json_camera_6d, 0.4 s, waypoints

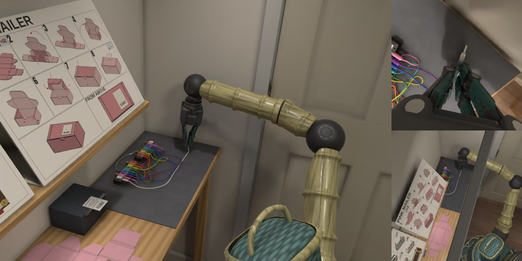R -33 39 1413, -14 87 47, 99 10 11, 6. Base. Camera 763, 6 -87 -48
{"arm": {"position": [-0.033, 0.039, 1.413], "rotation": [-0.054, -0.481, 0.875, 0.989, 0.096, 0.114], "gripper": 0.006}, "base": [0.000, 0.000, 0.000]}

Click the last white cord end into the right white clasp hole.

{"arm": {"position": [-0.053, 0.040, 1.400], "rotation": [-0.546, -0.430, 0.719, 0.810, -0.052, 0.584], "gripper": 0.000}, "base": [0.000, 0.000, 0.000]}
